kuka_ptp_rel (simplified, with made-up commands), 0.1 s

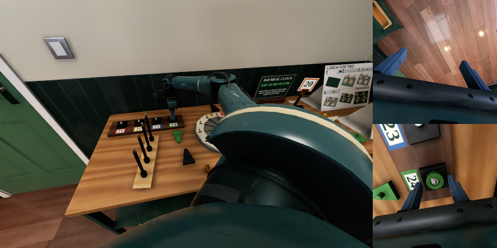R joints 82 58 -94 55 -87 78 -51, 524 -516 49, 1 1 -100, 74 -67 0, 53. L joints -32 79 56 122 95 -115 32, 292 438 220, 0 0 -100, -12 99 0, 110. Torso joints 366. Base. Head -53 40. Camera 81 -68 503, 46 -61 -64, -80 -60 0

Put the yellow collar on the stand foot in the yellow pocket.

R: PTP_REL {A1 0.81, A2 3.63, A3 0.20, A4 3.70, A5 -0.33, A6 0.84, A7 1.07}
L: PTP_REL {A1 0.02, A2 0.06, A3 0.02, A4 0.08, A5 0.07, A6 -0.02, A7 0.12}
